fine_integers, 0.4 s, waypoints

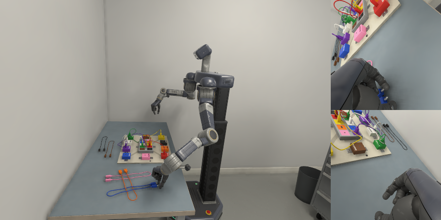R 360 -370 964, -8 11 -99, 82 57 0, 13, tips 15 27 124, 15 67 125, 6 44 74, -10 40 66, -21 39 60. L 395 505 815, 20 3 -98, -15 99 0, 12, tips 15 -28 124, 15 -66 125, 6 -43 74, -10 -40 66, -22 -39 59. Base. Camera 499 1340 1485, -13 -95 -27, -99 12 5
35970,-36970,96438,-13954,-26790,-959,1338,1516,2693,12444,1505,6702,12514,640,4362,7442,-971,4002,6584,-2141,3879,5965,39526,50456,81538,-2181,29266,242,1160,1515,-2793,12430,1526,-6582,12525,605,-4324,7399,-980,-4020,6628,-2152,-3947,5928,0,0,0

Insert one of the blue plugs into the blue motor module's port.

35952,-36967,96444,-13953,-26790,-963,1329,1535,2650,12412,1494,6664,12510,629,4294,7373,-975,4000,6565,-2107,3888,5917,43174,50937,81447,-2186,29263,249,1167,1436,-2818,12424,1522,-6557,12528,575,-4335,7357,-987,-4036,6566,-2130,-3936,5864,5,-8,1
